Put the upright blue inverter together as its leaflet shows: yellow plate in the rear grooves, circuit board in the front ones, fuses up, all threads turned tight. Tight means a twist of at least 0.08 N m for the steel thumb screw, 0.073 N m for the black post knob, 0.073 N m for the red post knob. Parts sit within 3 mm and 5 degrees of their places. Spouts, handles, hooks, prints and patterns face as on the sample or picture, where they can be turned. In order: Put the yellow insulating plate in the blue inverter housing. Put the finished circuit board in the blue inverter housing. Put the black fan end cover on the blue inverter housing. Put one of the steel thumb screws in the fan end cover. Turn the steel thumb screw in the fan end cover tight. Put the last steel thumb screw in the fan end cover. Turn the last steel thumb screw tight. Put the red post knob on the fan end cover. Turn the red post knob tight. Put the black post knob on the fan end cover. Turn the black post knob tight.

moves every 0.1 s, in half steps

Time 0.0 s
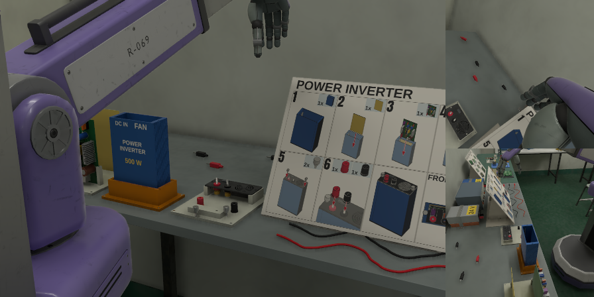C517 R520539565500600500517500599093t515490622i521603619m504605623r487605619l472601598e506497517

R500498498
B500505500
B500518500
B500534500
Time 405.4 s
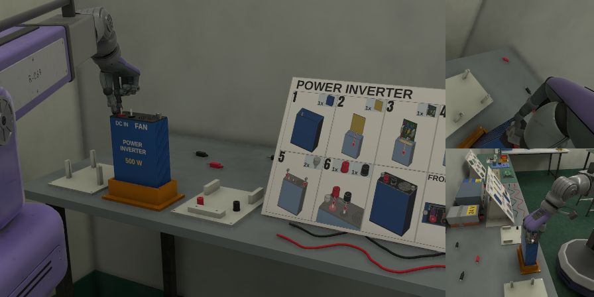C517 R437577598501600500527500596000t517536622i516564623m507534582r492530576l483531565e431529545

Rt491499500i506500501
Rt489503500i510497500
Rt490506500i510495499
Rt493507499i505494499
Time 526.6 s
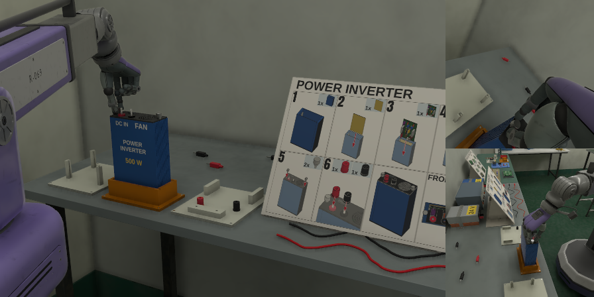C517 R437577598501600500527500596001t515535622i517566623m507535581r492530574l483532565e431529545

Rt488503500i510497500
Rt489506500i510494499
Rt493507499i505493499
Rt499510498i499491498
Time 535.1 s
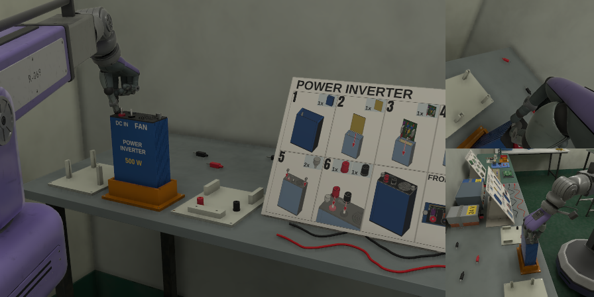C517 R437577598501600500526500596000t512539622i521557622m507536582r491530574l483532564e430529545

Ri497491497
hold
Rt498496501i498507501
Rt497493501i498510501
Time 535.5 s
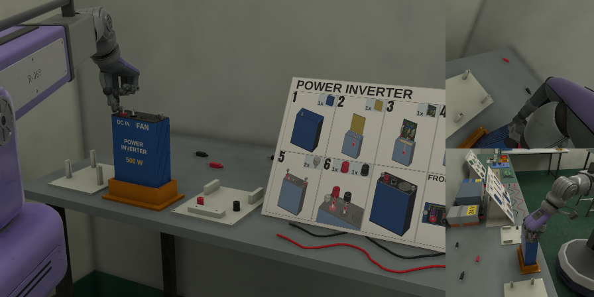C517 R437577598501600500527500596000t518543620i517555621m507535582r491530574l483532564e430529545

Rt498491501i498512501
Rt496494501i500507501
Rt492498500i505502500
Rt489503500i510498500
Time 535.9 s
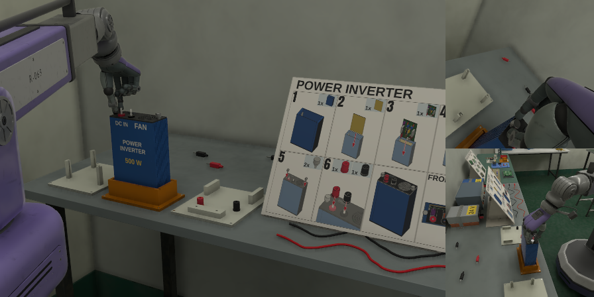C517 R437577598501600500527500596001t513534621i517566622m507534582r491530574l483532564e431529545

Rt489506500i511495500
Rt492507499i506494500
Rt497509498i499491499
Rt503513496i495488497
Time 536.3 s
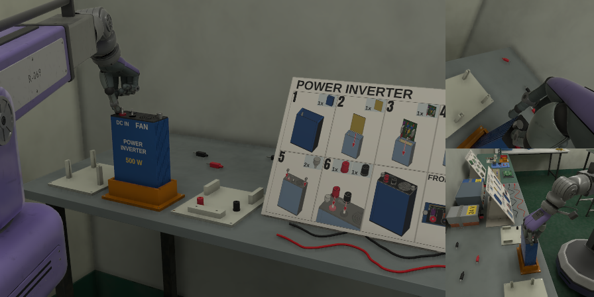C517 R437577598501600500527500596000t509538622i526559622m507535582r491530574l483532564e430529545

Rt506515496i495488497
Rt506510497i497494498
Rt506510497i498496499
Rt506511496i498495498
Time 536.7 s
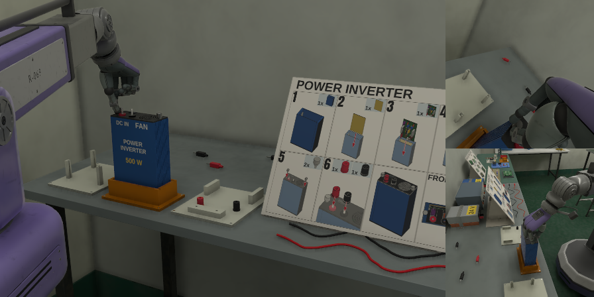C517 R437577598501600500527500596000t512540622i523554621m507536582r491530574l483532564e430529545

Rt506511495i497495498
Rt505511495i497494498
Rt503511495i497494498
Rt503510495i498494498
